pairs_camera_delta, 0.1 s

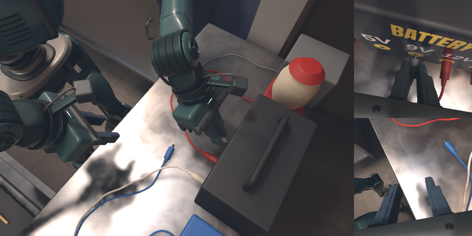R -138 21 479, 39 8 92, 65 68 -34, 38. L 87 36 525, 43 66 61, -56 73 -39, 13. Camera 1566, 3 -47 -88

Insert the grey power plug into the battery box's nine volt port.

R: position x=+0 y=+0 z=+0 | L: position x=+10 y=+5 z=-2 rotation rx=-0.2 ry=+0.1 rz=-0.1 grip=-12
